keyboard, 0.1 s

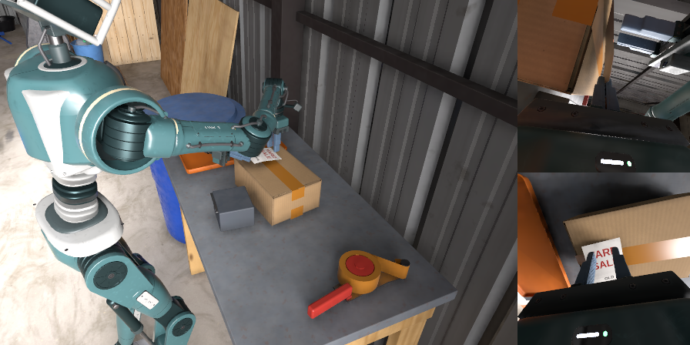R 45 674 1153, 0 100 -1, 53 -1 -85, 30. L -42 688 1102, 91 15 -38, 13 -99 -7, 0. Base. Camera 1609, 0 56 83, 100 1 0

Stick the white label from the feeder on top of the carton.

R> a1 f6 s1 L> f1 x1
